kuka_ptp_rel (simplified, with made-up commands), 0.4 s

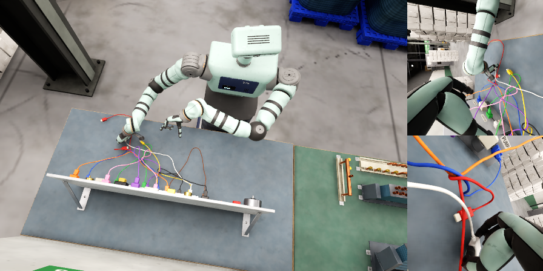R joints 4 42 17 97 43 -101 67, 380 -586 6, -22 -9 -97, 64 -76 -8, 6, tips 15 26 91, 15 52 92, 5 37 55. L joints 96 -2 -65 87 63 -73 17, 378 -295 252, 63 -13 -76, 21 98 0, 61, tips 13 10 103, 13 -89 104, 5 -37 62. Torso joints 238. Base. Camera 764 -136 1290, -36 0 -93, -15 99 6

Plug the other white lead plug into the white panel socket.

R: PTP_REL {A1 -0.58, A2 3.51, A3 4.62, A4 3.56, A5 7.72, A6 -6.06, A7 -1.02}
R: GRIP(0.0)
R: SET_middle({middle_x 0.0, middle_y 1.0, middle_z -0.5})
L: PTP_REL {A1 -5.30, A2 12.01, A3 -5.05, A4 16.25, A5 -7.68, A6 -1.92, A7 7.40}
L: GRIP(60.5)
